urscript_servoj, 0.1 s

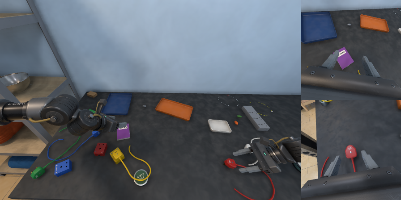R joints 75 80 -102 105 -43 29 -147, 396 -399 855, 7 68 -73, 99 -11 0, 64. L joints 87 49 -98 130 -48 -42 -54, 532 183 951, 63 -34 -70, -48 -88 0, 70. Torso joints 725. Base. Camera 135 3 1431, 77 3 -64, 4 -100 0
servoj([1.3076, 1.4049, -1.7718, 1.8309, -0.7476, 0.4980, -2.5678]) # right
rq_move(107) # right
servoj([1.5143, 0.8512, -1.7137, 2.2748, -0.8296, -0.7292, -0.9365]) # left
rq_move(92) # left
set_torso([0.725])
set_base([0.000, 0.000, 0.0000])

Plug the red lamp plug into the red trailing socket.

servoj([1.2681, 1.3752, -1.7811, 1.8330, -0.6934, 0.4636, -2.5547]) # right
set_base([0.000, 0.000, 0.0003])
